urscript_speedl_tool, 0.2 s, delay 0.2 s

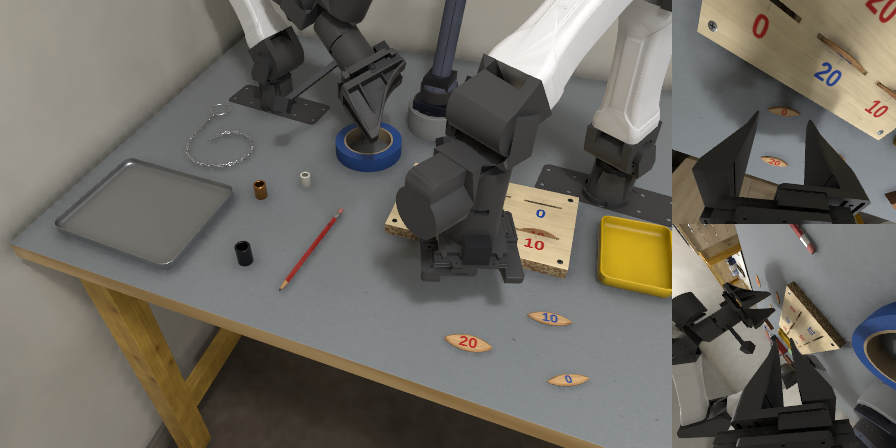R 29 465 661, 49 48 -73, -3 84 53, 16. L 134 534 479, -1 100 0, 100 1 -6, 62. Camera 568, -3 70 71, 100 5 0

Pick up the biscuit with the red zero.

speedl(in_tool([0.000, 0.000, 0.000, 0.00, 0.00, 0.00]), a=5) # right
rq_move(199) # right
speedl(in_tool([0.001, 0.002, 0.003, -0.01, 0.00, -0.02]), a=5) # left
rq_move(44) # left
